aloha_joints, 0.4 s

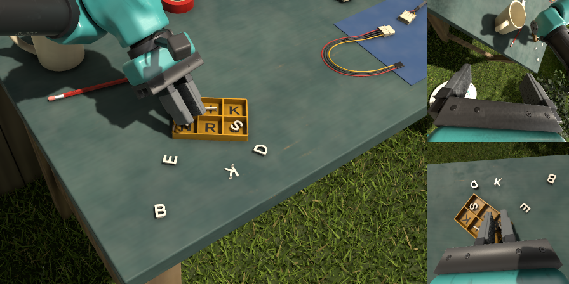R joints -23 79 56 -66 76 -54, 818 -21 43, 24 -66 -71, -94 -34 0, 14. L joints -6 11 136 59 -12 147, 456 229 188, 64 -15 -75, 35 -82 46, 94. Camera 623 -496 606, 28 56 -78, 91 -41 3
[-0.102, 0.190, 2.375, 1.028, -0.209, 2.573, 1.00, -0.395, 1.379, 0.974, -1.154, 1.335, -0.945, 0.15]

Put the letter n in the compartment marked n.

[-0.102, 0.190, 2.375, 1.028, -0.209, 2.573, 1.00, -0.392, 1.383, 0.979, -1.155, 1.328, -0.939, 0.14]
